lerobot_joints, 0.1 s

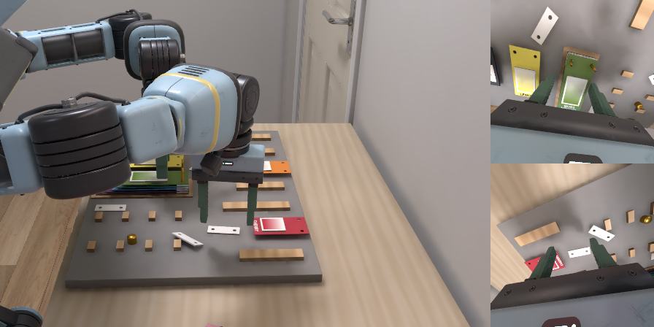R joints 144 29 -107 90 -73 83 -23, 562 -147 877, -1 0 -100, -99 17 1, 65. L joints 128 26 -84 110 95 -96 81, 457 69 870, 0 0 -100, -5 -100 0, 65. Torso joints 286. Base. Camera 473 -1041 1410, 12 89 -44, 99 -12 3
{"right_j1.pos": 143.8, "right_j2.pos": 29.1, "right_j3.pos": -106.9, "right_j4.pos": 89.9, "right_j5.pos": -72.8, "right_j6.pos": 83.3, "right_j7.pos": -22.8, "right_grip.pos": 59, "left_j1.pos": 127.6, "left_j2.pos": 25.9, "left_j3.pos": -83.6, "left_j4.pos": 109.6, "left_j5.pos": 94.9, "left_j6.pos": -96.1, "left_j7.pos": 81.2, "left_grip.pos": 59, "t1.pos": 286.5, "forward.pos": 0.0, "left.pos": 0.0, "turn_left.pos": 0.0}

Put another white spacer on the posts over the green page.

{"right_j1.pos": 143.2, "right_j2.pos": 24.8, "right_j3.pos": -107.8, "right_j4.pos": 88.5, "right_j5.pos": -72.4, "right_j6.pos": 81.3, "right_j7.pos": -20.5, "right_grip.pos": 59, "left_j1.pos": 128.0, "left_j2.pos": 33.2, "left_j3.pos": -82.5, "left_j4.pos": 112.8, "left_j5.pos": 96.1, "left_j6.pos": -97.4, "left_j7.pos": 77.3, "left_grip.pos": 59, "t1.pos": 286.9, "forward.pos": -0.1, "left.pos": 0.1, "turn_left.pos": 0.0}
